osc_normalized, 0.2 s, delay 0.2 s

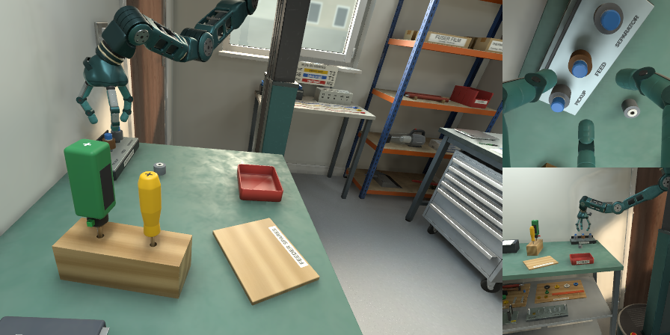R 421 492 127, 0 0 -100, -100 0 0, 66, tips 0 -41 152, 36 21 153, -36 21 153. Base. Camera 150 1226 393, -14 -88 -45, -99 9 13

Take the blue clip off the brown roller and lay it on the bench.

[0.007, -0.002, -0.017, 0.000, 0.000, 0.000, 0.11, 0.000, 0.000, 0.000, 0.000, 0.000, 0.000, 0.000, 0.000, 0.000, 0.000, 0.000, 0.000]
